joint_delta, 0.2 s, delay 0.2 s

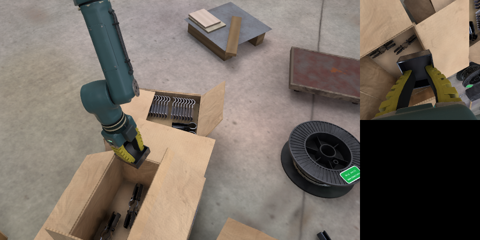R joints -76 -29 44 20 33 -26 -55, 33 149 288, -18 26 -95, -97 -23 12, 24. Torso joints 109. Base. Camera 321 551 1030, -49 -41 -77, -69 72 6

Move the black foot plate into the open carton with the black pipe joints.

R500495503501500500500524 B515500500
